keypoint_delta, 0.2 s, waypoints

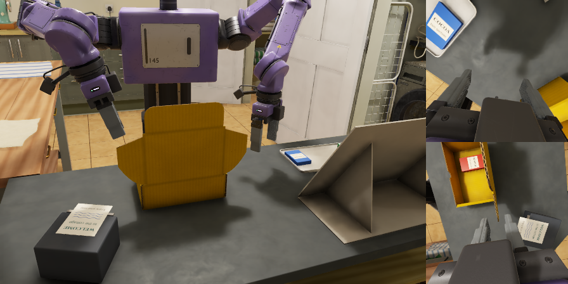R -200 297 699, 30 95 8, 31 -2 -95, 30. L 161 421 928, 0 100 0, -57 0 -82, 91. Base. Camera 521, 1 42 91, 100 -3 0

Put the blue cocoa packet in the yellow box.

R500501500500499501500500500 L603517559566500482434498522 B500500500
